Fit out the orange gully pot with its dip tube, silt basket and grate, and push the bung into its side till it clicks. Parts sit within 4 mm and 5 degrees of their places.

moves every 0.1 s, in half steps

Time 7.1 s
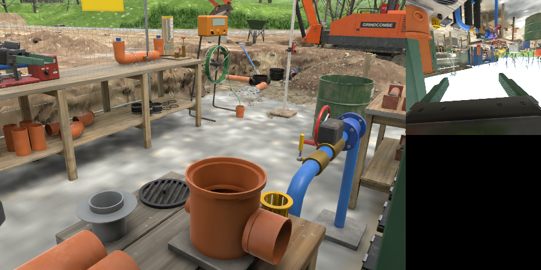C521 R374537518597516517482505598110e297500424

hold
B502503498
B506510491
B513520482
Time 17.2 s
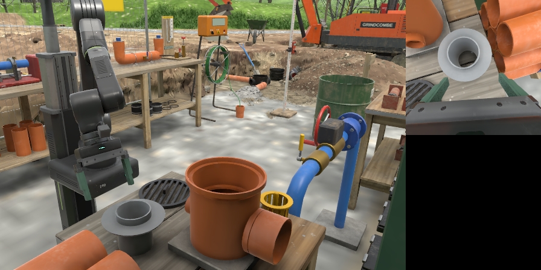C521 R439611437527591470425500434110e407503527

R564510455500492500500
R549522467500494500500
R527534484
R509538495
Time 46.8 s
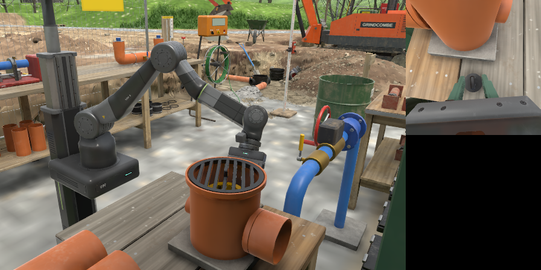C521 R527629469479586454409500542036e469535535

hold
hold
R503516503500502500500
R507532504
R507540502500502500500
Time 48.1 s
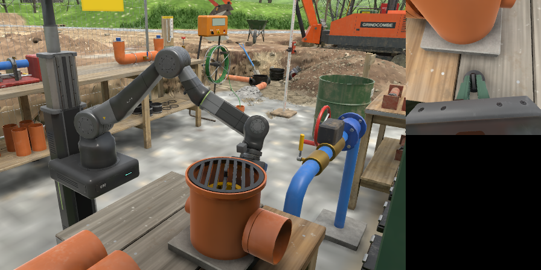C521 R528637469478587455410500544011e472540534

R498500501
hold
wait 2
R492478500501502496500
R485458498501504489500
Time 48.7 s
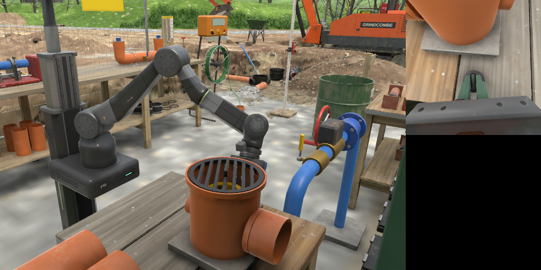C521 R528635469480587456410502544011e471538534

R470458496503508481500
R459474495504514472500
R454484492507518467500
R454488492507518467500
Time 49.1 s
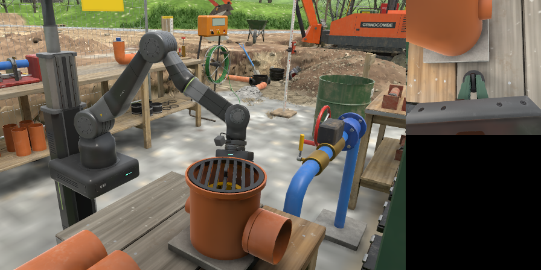C521 R519629468494592460418518554011e460527534

R455490494505518467500
R457490495505518467500
R459488493505520467500
R458488491506522469500
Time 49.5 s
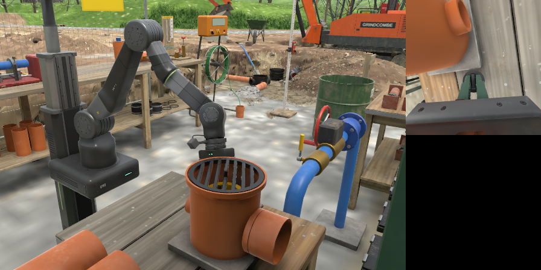C521 R510628466511592464433534566011e449518533

R459488493506522469500
R459490493506522469500
R459490495506522469500
R459488493506522469500
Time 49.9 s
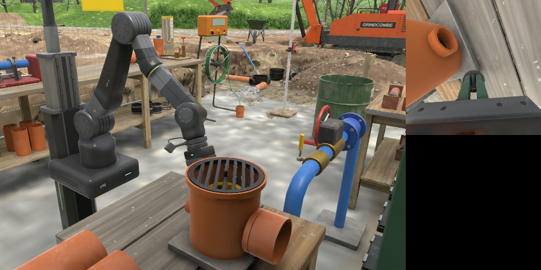C521 R502626465527590465454544577011e439512533

R460486492504522470500
R460488492504522470500
R460490492504522472500
R460488492504524472500
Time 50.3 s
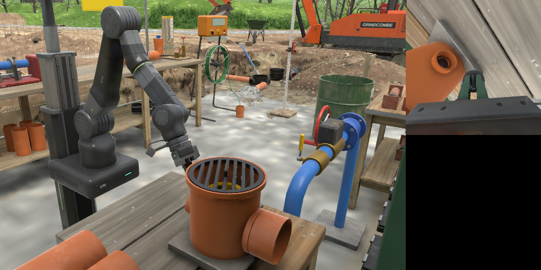C521 R493623463540584462478549585011e431508534

R460488492504524470500
R460488492504524470500
R460490492504524470500
R460490491504524470500
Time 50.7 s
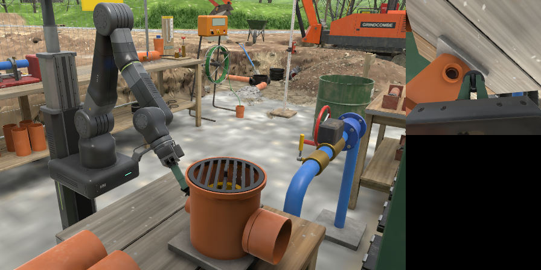C521 R485621461551574457505548588011e425505534

R462490490504524472500
R462492490504524472500
R464492489502524470500
R466494489502522470500
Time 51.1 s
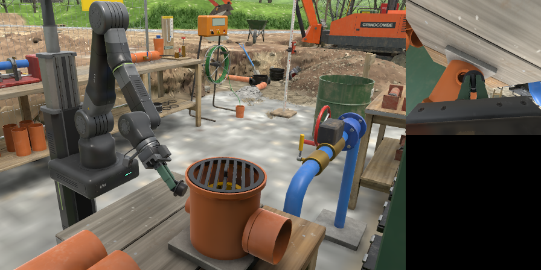C521 R477620459558564449531541586011e421504533

R470498490502522470500
R478506489504522470500
R496518485504522470500
R514528482503520472500
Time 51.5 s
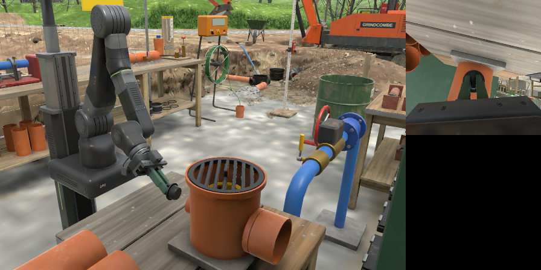C521 R475622455562552441552529580011e424507528

R527522478500514484500
R531510477500506492500
R521500486
R507498496500500500500
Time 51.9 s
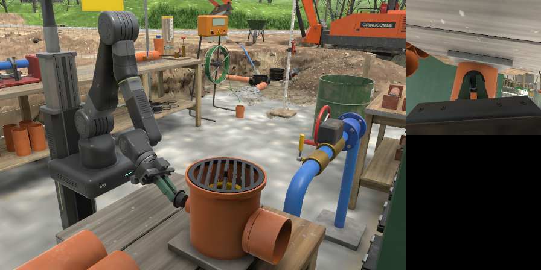C521 R480625451562548438558526578011e431512523

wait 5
R499498502
hold
hold
R514500492
R528502482
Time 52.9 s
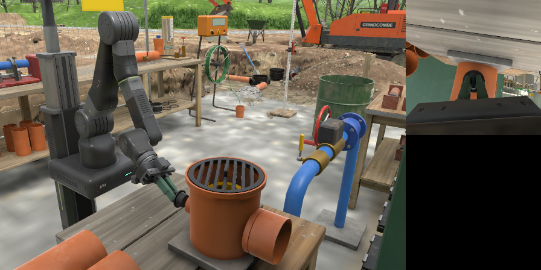C521 R481625451562549438558526578011e431512523

R531502479
R528498482
R524498483
R524500483
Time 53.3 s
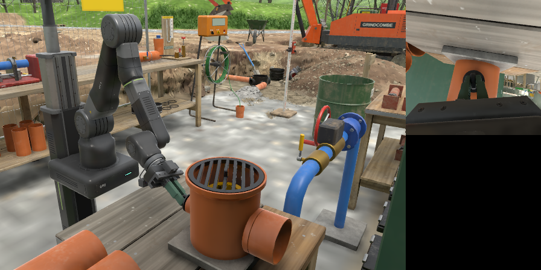C521 R487625446562548438558526577011e434514521

R524500483
R529500479
R531500477
R529500479498500499500
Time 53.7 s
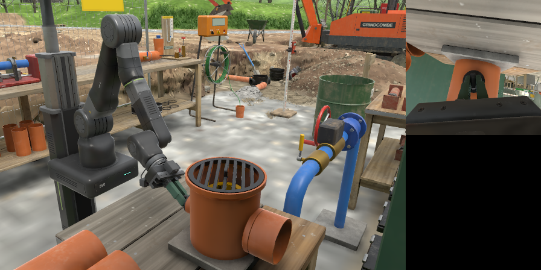C521 R488625446561550438558526577011e434514521

R521500486
R510500493
R502500499
R495500505
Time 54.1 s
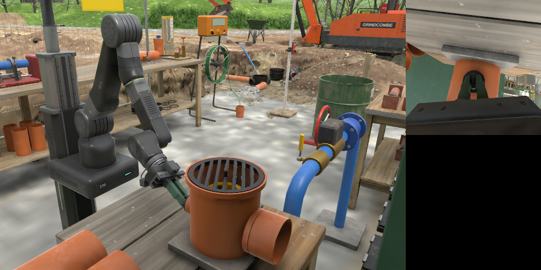C521 R488625446561550438558526577011e434514522

R494500508
hold
hold
R496500507499500498523
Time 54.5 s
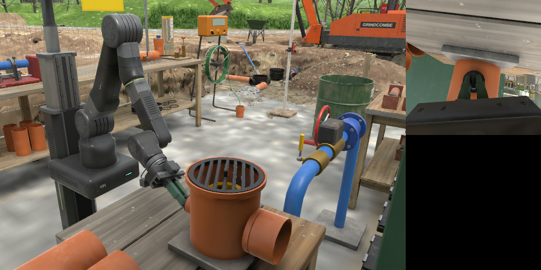C521 R488625446561549438558526577011e434514522

hold
hold
hold
hold
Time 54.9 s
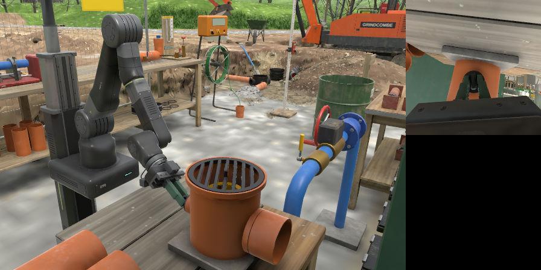C521 R487625446561550438558526577027e434514522

R497498503
hold
hold
R488498510
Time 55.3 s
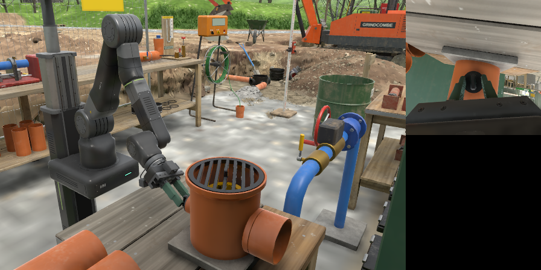C521 R487625447561549438558526577034e434514522

R469496523
R452482536498500501524
R442462543500500500500
R442440543500500500540
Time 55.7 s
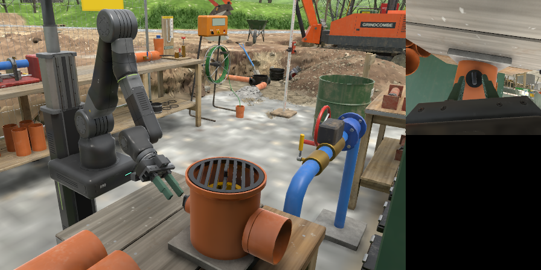C521 R478621453561549438558526577048e428509527

R452424536500500500540
R464426529500500500540
R475442522
R485466513
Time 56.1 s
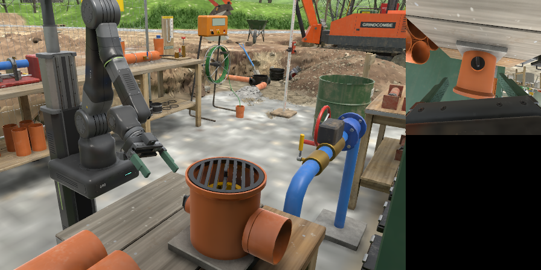C521 R469607460561549438558526577110e412500541

R493486504
hold
hold
hold
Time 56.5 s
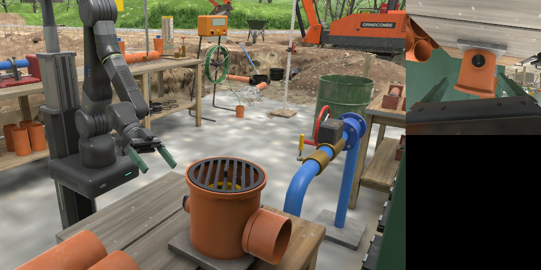C521 R469605460561549438558526577110e410499542

hold
hold
hold
hold
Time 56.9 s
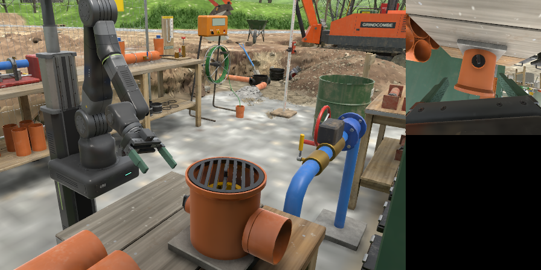C521 R469605460561549438558526577110e410499542

hold
hold
hold
hold
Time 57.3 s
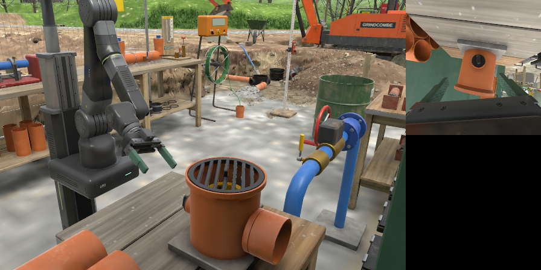C521 R469605460561549438558526577110e410499542

done
